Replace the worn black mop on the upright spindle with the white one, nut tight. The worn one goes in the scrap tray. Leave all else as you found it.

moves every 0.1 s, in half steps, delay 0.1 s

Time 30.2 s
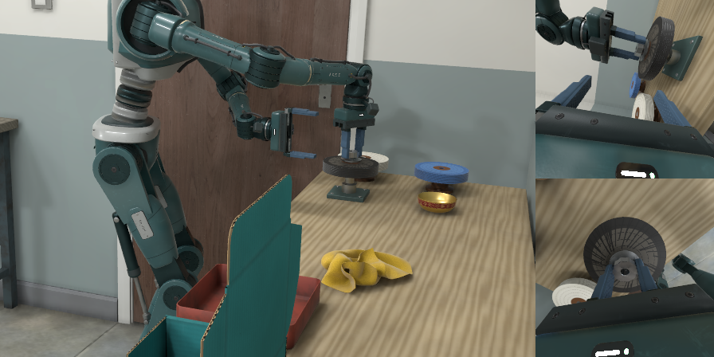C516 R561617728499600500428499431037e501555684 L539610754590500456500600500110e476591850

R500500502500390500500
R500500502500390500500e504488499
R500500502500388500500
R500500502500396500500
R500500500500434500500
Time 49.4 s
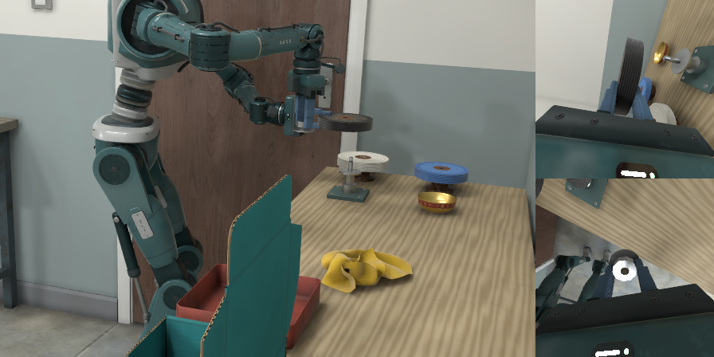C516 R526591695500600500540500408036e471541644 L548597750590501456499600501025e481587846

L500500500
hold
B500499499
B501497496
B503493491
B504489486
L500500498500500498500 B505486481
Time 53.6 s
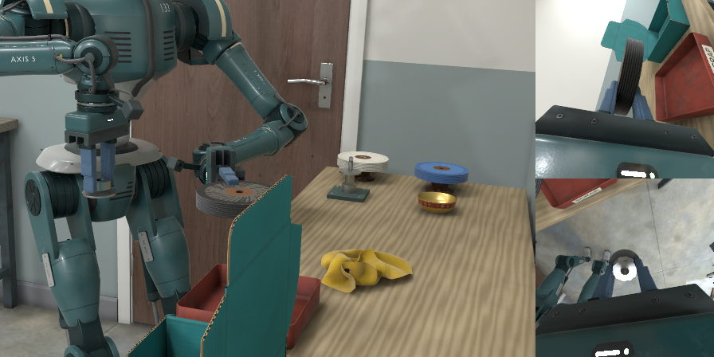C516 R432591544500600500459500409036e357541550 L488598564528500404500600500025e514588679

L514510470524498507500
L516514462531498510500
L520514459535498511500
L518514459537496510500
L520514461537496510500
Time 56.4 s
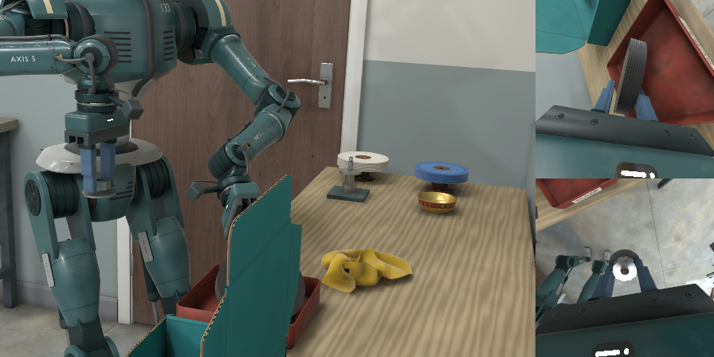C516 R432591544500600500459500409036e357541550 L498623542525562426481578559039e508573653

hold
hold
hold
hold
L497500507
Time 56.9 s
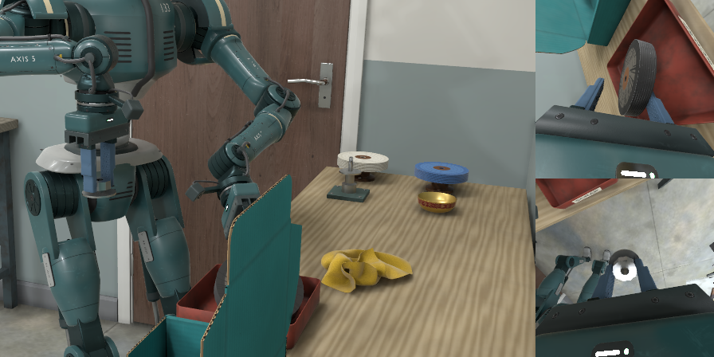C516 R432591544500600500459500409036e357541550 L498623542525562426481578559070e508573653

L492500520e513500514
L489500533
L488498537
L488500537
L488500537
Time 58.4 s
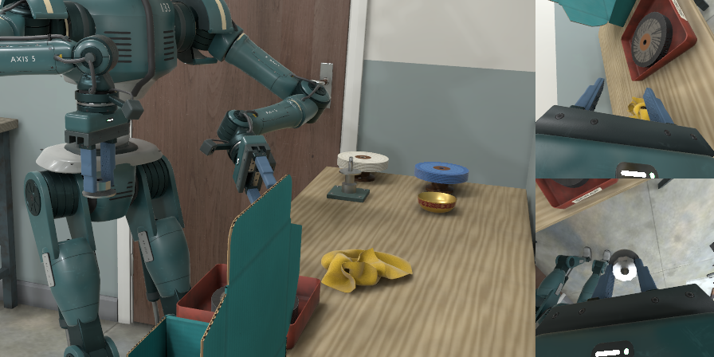C516 R432591544500600500459500409036e357541550 L505606581533545417485589543070e527574686

L571492583473494489500
L571494583475494489500e504486612
L572492585475494489500e500478604
L572492585473494489500e493476598
L569492583473494489500e489476588
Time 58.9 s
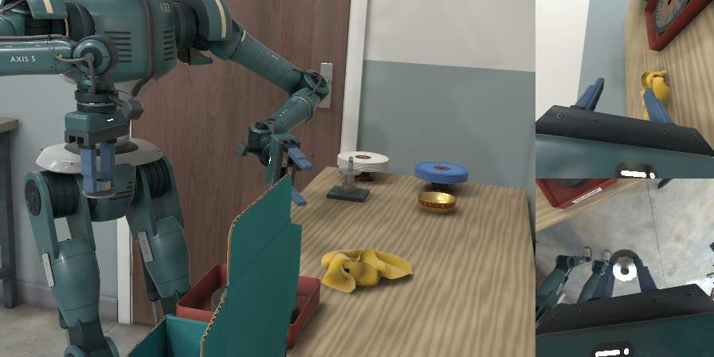C516 R432591544500600500459500409036e357541550 L524604603541522412492598520070e529572716

L567492582475494489500e488472576
L558494571479494490500
L544494554484496493500
L527496531489498496500
L511498514
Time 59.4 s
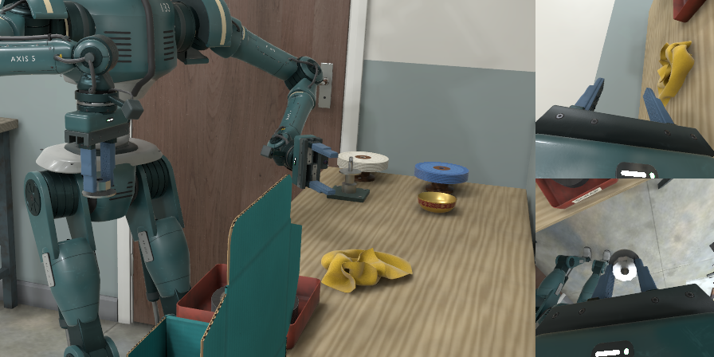C516 R432591544500600500459500409036e357541550 L539602621546502411500600502070e527565734

hold
hold
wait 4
L500502500
hold
hold
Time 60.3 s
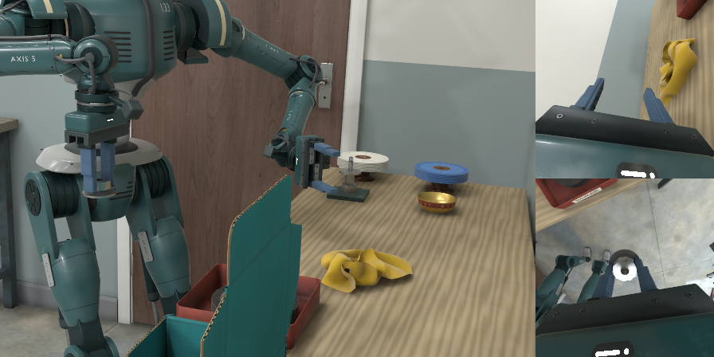C516 R432591544500600500459500409036e357541550 L539602622546500411500600500070e526565735

L500500500
hold
B499503505
B499507514
B498512524
B497517533
B495522542
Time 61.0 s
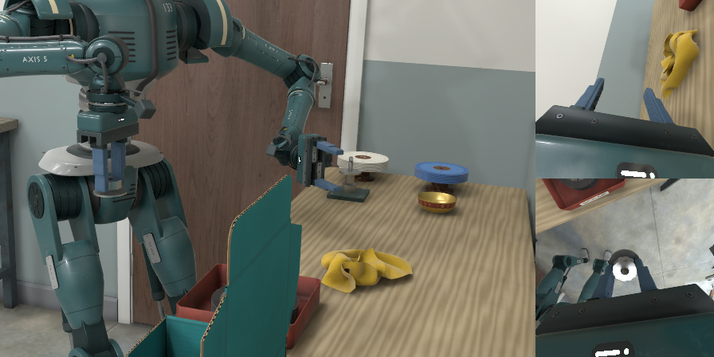C516 R438591547500600500462500407036e363541550 L543602628550500413500600500070e526565741

B494526550
B493530558
B492533563
B491535568
B491536571
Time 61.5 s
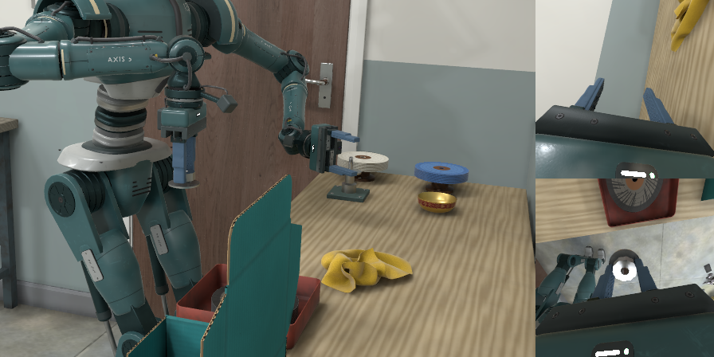C516 R469591566500600500481500402036e395541556 L556602666565501424500600501070e518565773

B491537574
B491538574
B491537573
B491536571
B491534568
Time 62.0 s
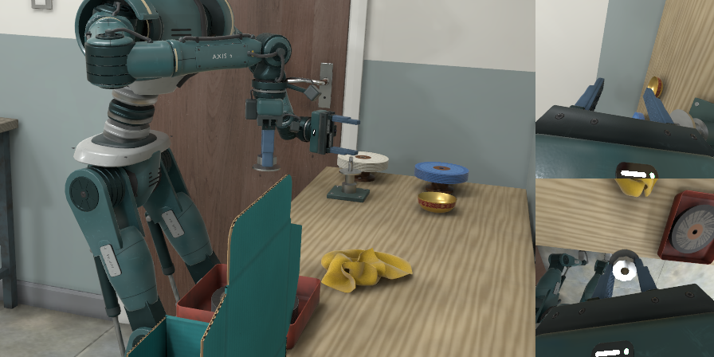C516 R505591602500600500507500400036e436541573 L563602722583500444500600500070e498565815

B492532563
B493529557
B495525549
B496521541
B497516532
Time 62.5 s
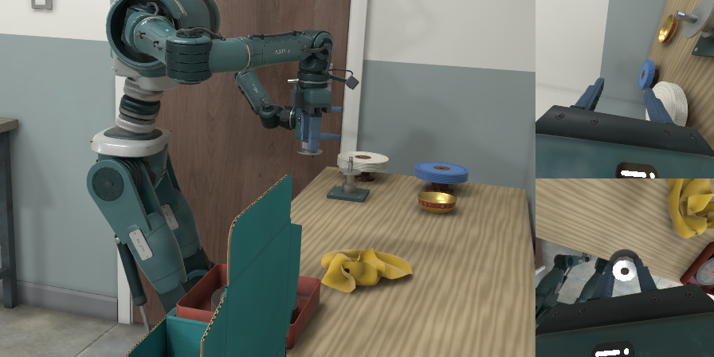C516 R527591639500600500529500404036e466541595 L557602768593500463500600500070e473565845

B497512523
B499507513
hold
hold
hold
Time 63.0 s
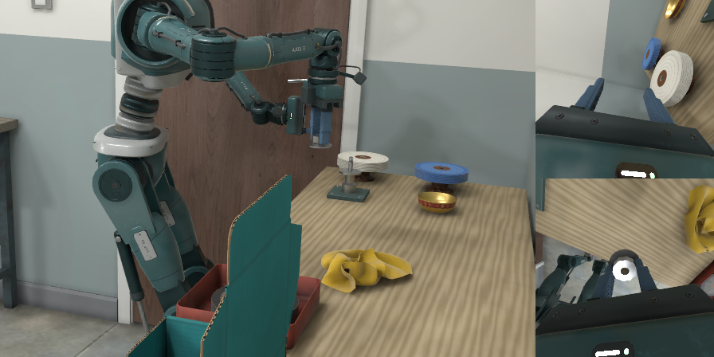C516 R532591652500600500536500407036e475541603 L553602783596500471500600500070e463565853

hold
hold
hold
hold
L500518500500500500480
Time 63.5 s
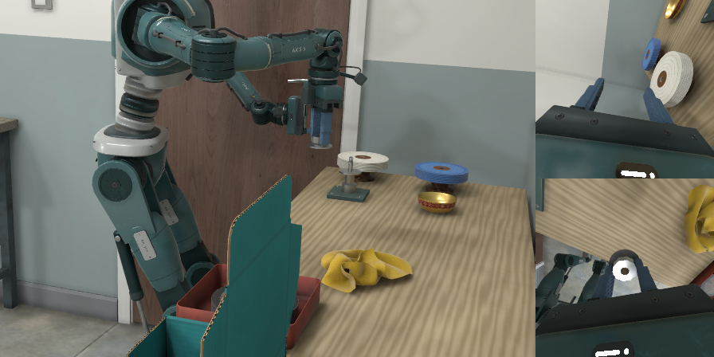C516 R532591652500600500536500407036e475541603 L553602783596500471500600500070e463565853

L502542500
L504570501
L506590501
L508602500500498500500
L512602497
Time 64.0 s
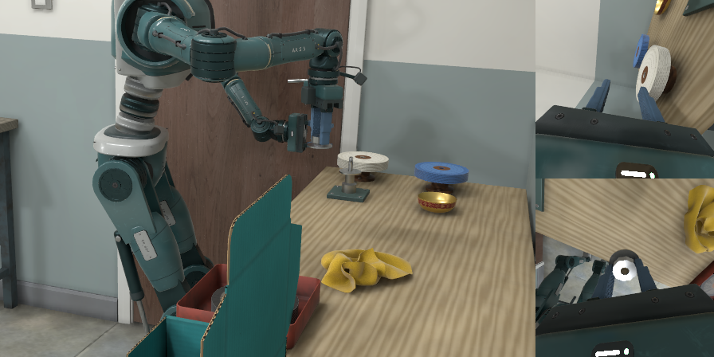C516 R532591652500600500536500407036e475541603 L554618783596500470500600500050e465572849

L527576494
L543544489e531526463
L548516487
L540506487
L523502493
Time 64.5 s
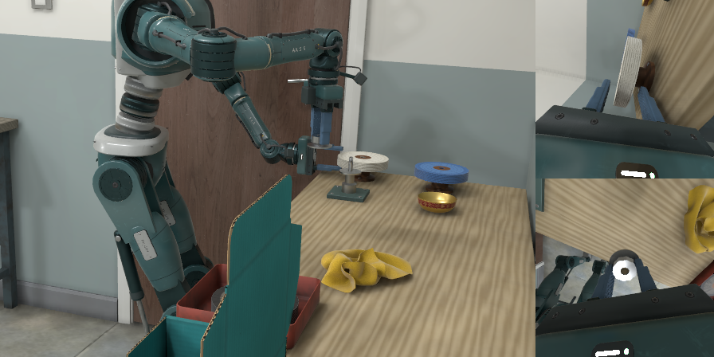C516 R532591652500600500536500407036e475541603 L563632781596500471500600500050e471582838

hold
hold
hold
L500500500500500500460
L500500500500500500460
L500500500500500500460
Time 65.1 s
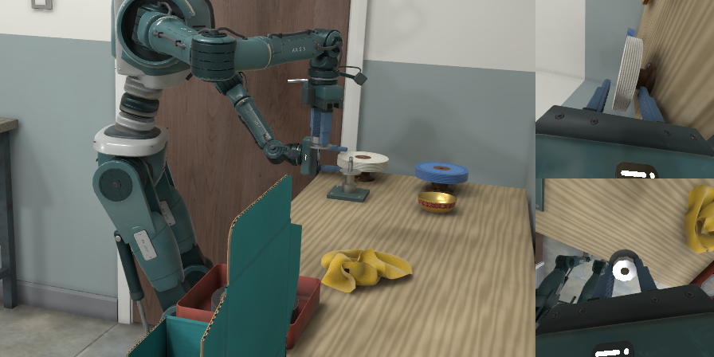C516 R532591652500600500536500407036e475541603 L564632780596500471500600500049e472583837

L498500500500500500460
hold
L500500500
L500492500
L500476500
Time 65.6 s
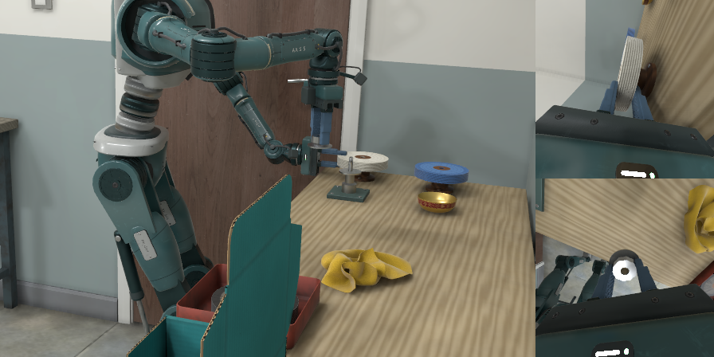C516 R532591652500600500536500407036e475541603 L564632780596500471500600500025e472583837

L500454500
L500440500
L499426496
L498408490
L491414467e502474518
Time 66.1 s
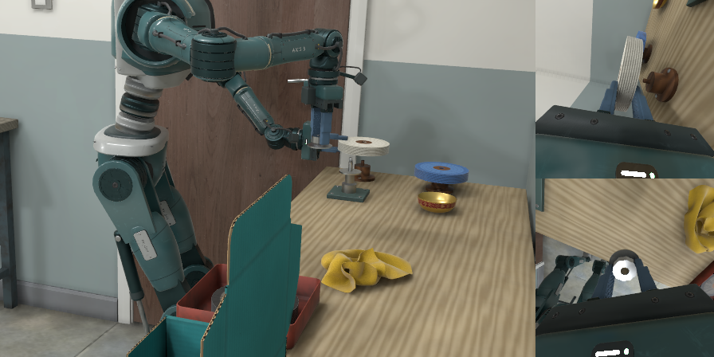C516 R532591652500600500536500407036e475541603 L564618780596501472499600500025e471578842

L479442433e513502493
L472474408500498498500e520530469
L470490398
L470496398
L468500399500500498500
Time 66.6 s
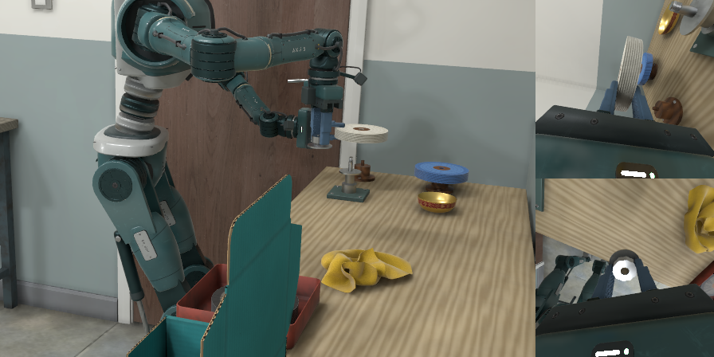C516 R532591652500600500536500407036e475541603 L559608762596501473499600501025e474580839

L468500399e520548432
L468500399e519546426
L473502414500498498500e514540432
L480514437
L488520464
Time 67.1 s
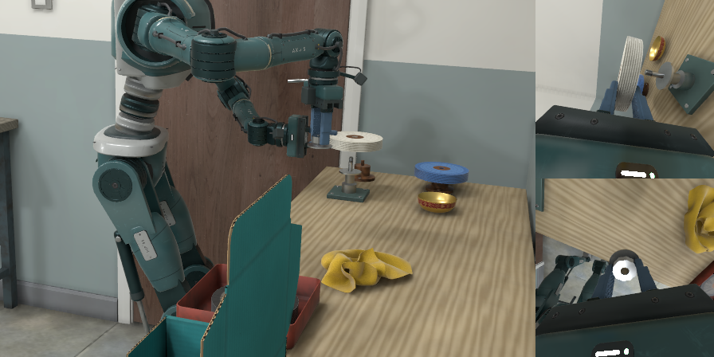C516 R532591652500600500536500407036e475541603 L551609735597500474500600501025e478592822

L495524485
L497518497
L500508500
hold
hold
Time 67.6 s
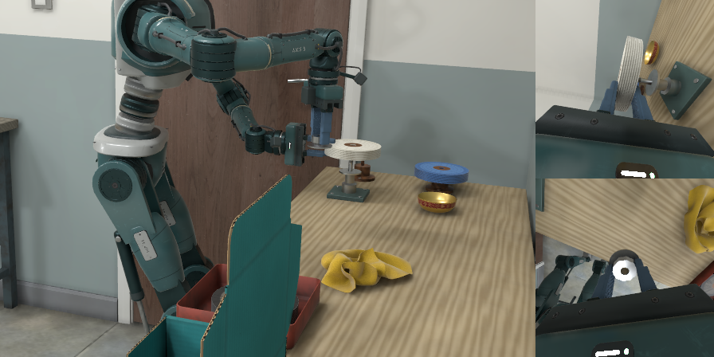C516 R532591652500600500536500407036e475541603 L550613732597500474500600500025e478595817

hold
hold
hold
L500498498
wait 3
L498500502
L497504503
L495508503
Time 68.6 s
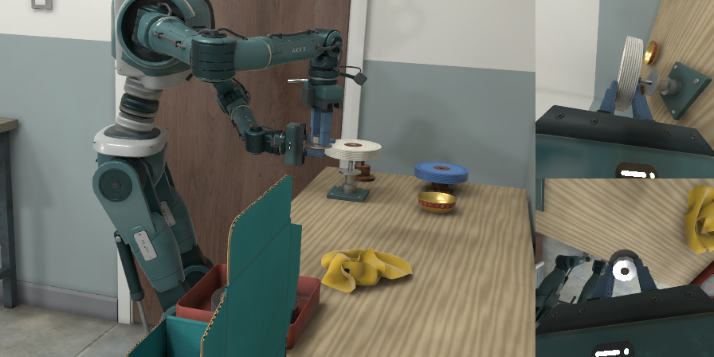C516 R532591652500600500536500407036e475541603 L550613732597500474500600501025e478595817

L497510503
L498508502
L500508500
L500510498
L500510500
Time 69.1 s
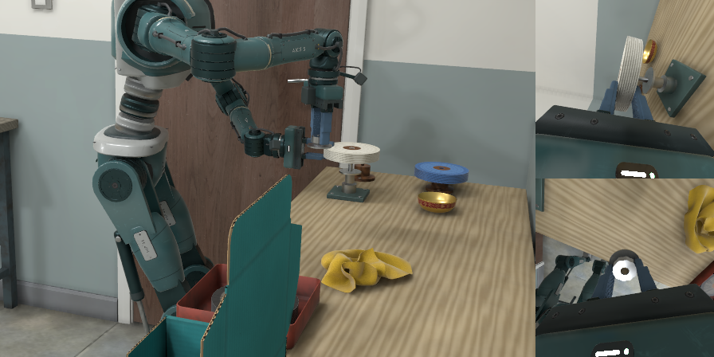C516 R532591652500600500536500407036e475541603 L549615732597500474500600500025e477596817

L500510500
L500510500
L498510500
L498510500
L500510500
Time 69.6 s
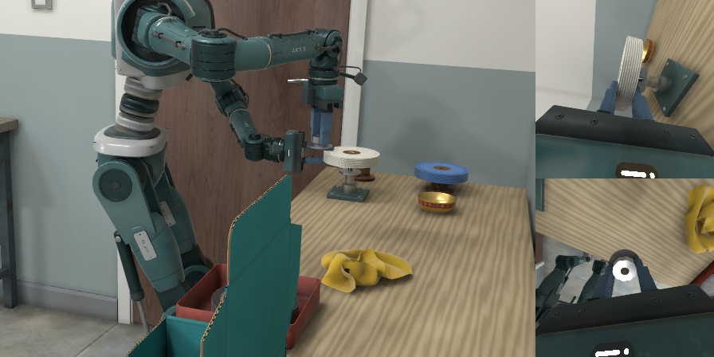C516 R532591652500600500536500407036e475541603 L549618732597500474500600500025e476596816

L500508500
L500508500
L500510500
L500510500
L500508500
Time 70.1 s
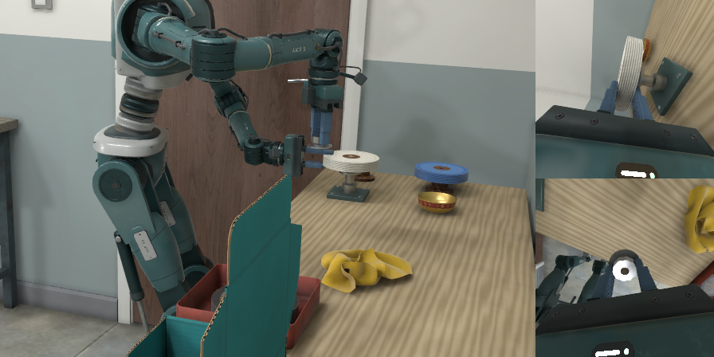C516 R532591652500600500536500407036e475541603 L549621732597500474500600501025e476597815

L500508500
L500510500
L500510500
L500510500
L500508500
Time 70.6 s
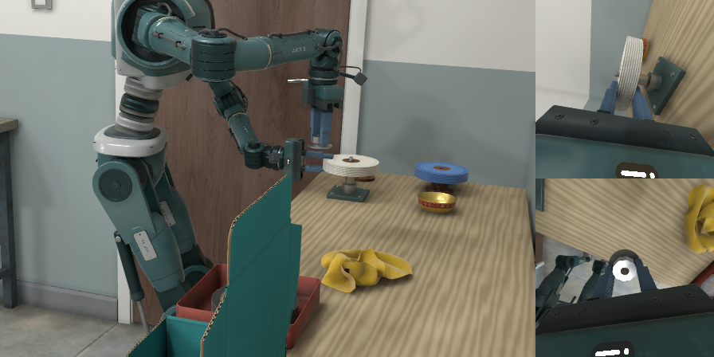C516 R532591652500600500536500407036e475541603 L549624732597500474500600500025e476598814

hold
hold
L500500500500500500500
hold
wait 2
R506500517500498500500 L500500500500500500540
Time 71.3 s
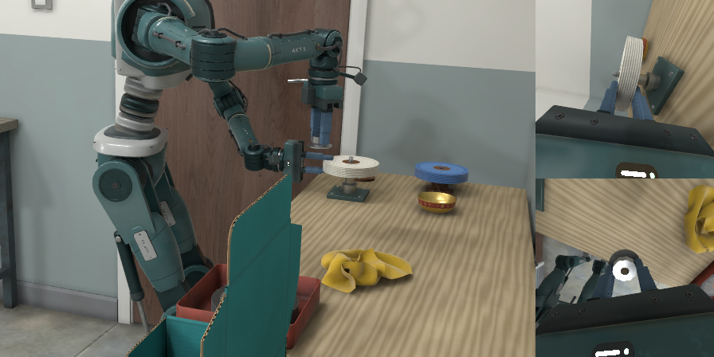C516 R532591652500600500536500407036e475541603 L549625732597499474501600500025e475598813

R514502538500496500500
R527506566500492500500
R533508587500490500500
R538508598500488500500
R540508600500488500500 L498500500
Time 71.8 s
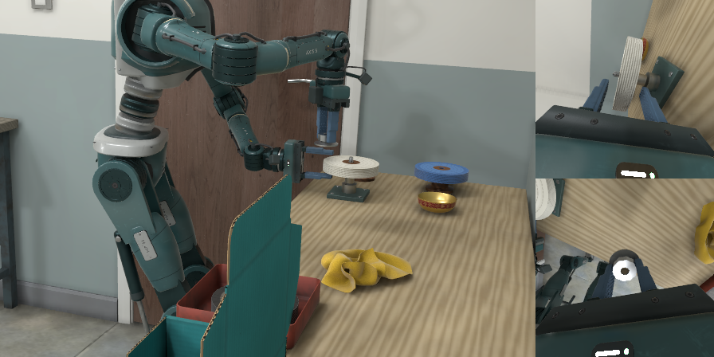C516 R538593667500600500541500409036e485544610 L549625732597500474501600500060e475598813

R539510602500488500500 L480502504500500502500
R539510602500490498500e564504578 L461502510
R539508602502490498500e559502583 L446500516
R541508602502488498500e551502585 L436490518
R538510600500488500500e547502592 L427470520
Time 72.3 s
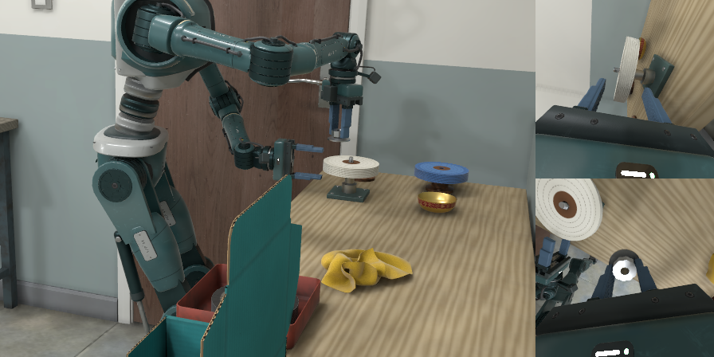C516 R548596693500600500550500414036e503546630 L541625734597501474499600501065e472598817

R538510600500488500500e542500597 L427454520
R541508602500488498500 L438454518
R540510600502488498500 L457466511
R536516592502490498500 L479482507
R531524577500490500500
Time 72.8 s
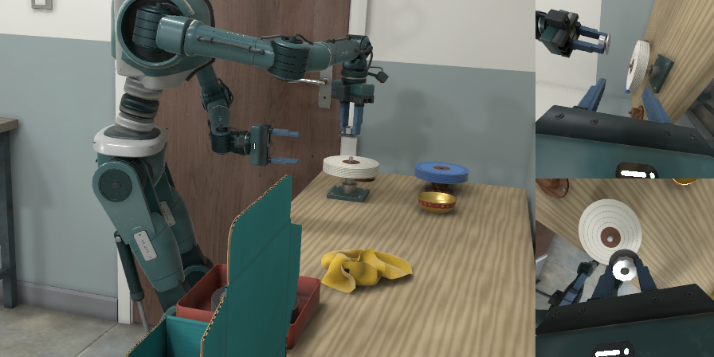C516 R557598717500600500559500419036e513546657 L526616738597501474499600501065e464597825

R520534547
R508540519
R502540502502500498500
R500534500
R500520500
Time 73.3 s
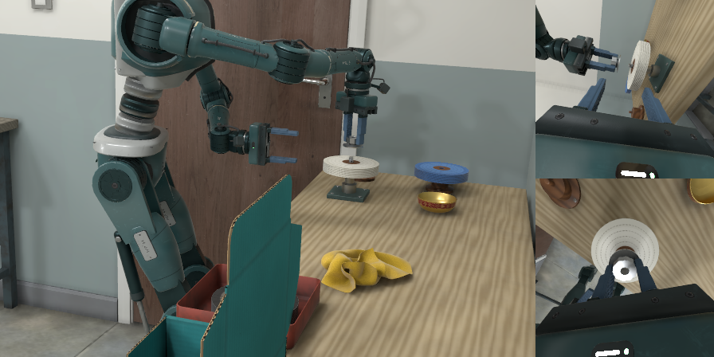C516 R562608729500600500562500422036e514550671 L525615738597501474500600501065e464597825

R500506500
hold
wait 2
R497508497
R492516493
R493522495
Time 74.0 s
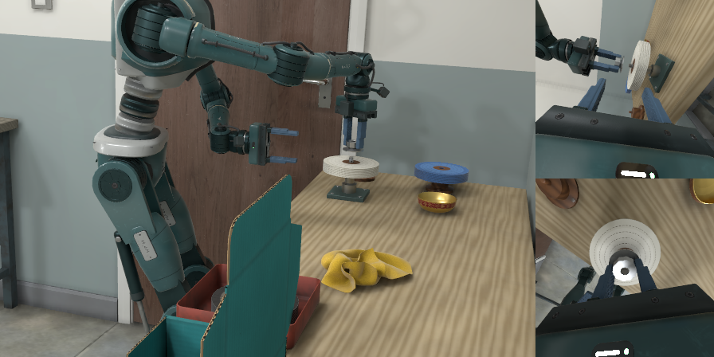C516 R562610729500600500562500422036e513551671 L525615738597500474500600501065e464597825

R498518498
R500512500
hold
hold
hold
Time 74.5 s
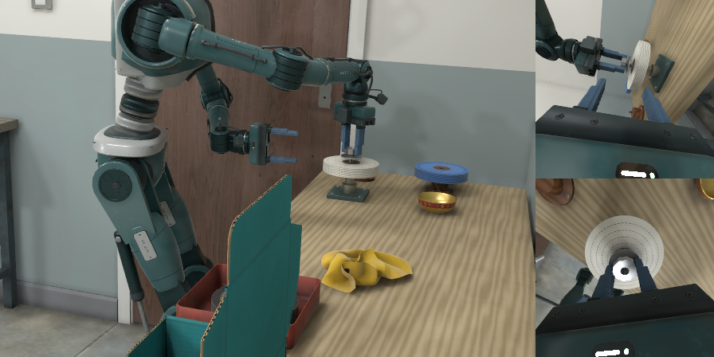C516 R561615728500600500562500422036e513553670 L525615738597500474500600501065e464597825

R500500500500508500500
R500502500500522500500
R500502500500546500500
R500502500500574500500
R500504500500590500500
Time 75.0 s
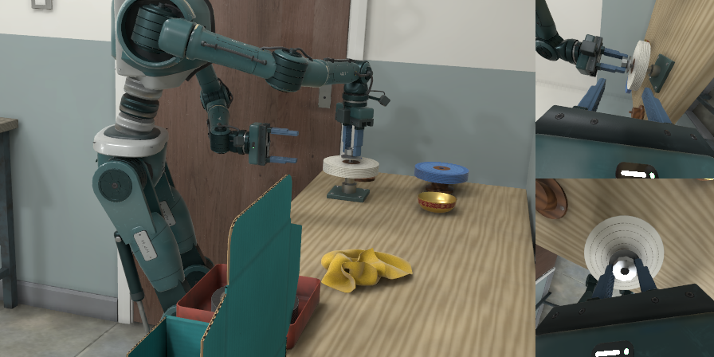C516 R561615728500600500542500409036e513554670 L525615738597500474500600501065e464597825

R500506500500596500500
R500506500500598500500
R500504500500596500500
R500502498502596500500
R500502498500596500500
